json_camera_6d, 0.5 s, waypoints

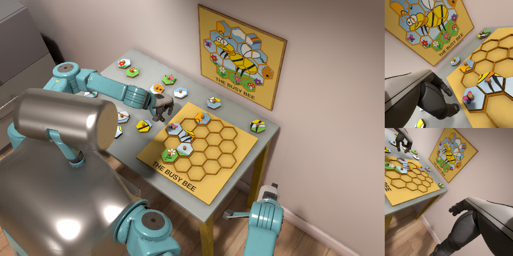R 197 231 954, 5 59 80, 40 -75 53, 96, tips 15 -12 123, 21 106 124, 4 106 125. L -102 -47 1322, 5 60 80, -61 65 -45, 12, tips 15 -28 124, 15 -66 125, 7 -44 74. Base. Camera 1104, -5 -60 -80
{"right": {"position": [0.197, 0.231, 0.954], "rotation": [-0.917, -0.291, 0.273, 0.395, -0.752, 0.528], "gripper": 0.096, "thumb": [0.015, -0.012, 0.123], "index": [0.021, 0.106, 0.124], "middle": [0.004, 0.106, 0.125]}, "left": {"position": [-0.102, -0.047, 1.322], "rotation": [0.791, 0.464, -0.399, -0.609, 0.655, -0.447], "gripper": 0.012, "thumb": [0.015, -0.028, 0.124], "index": [0.015, -0.066, 0.125], "middle": [0.007, -0.044, 0.074]}, "base": [0.000, 0.000, 0.000]}

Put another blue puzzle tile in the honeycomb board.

{"right": {"position": [0.197, 0.231, 0.953], "rotation": [-0.917, -0.290, 0.275, 0.396, -0.752, 0.528], "gripper": 0.096, "thumb": [0.015, -0.012, 0.123], "index": [0.021, 0.106, 0.124], "middle": [0.004, 0.106, 0.125]}, "left": {"position": [-0.194, -0.171, 1.420], "rotation": [0.929, 0.268, -0.254, -0.366, 0.759, -0.539], "gripper": 0.013, "thumb": [0.016, -0.028, 0.124], "index": [0.015, -0.066, 0.125], "middle": [0.007, -0.044, 0.074]}, "base": [0.000, 0.000, 0.000]}
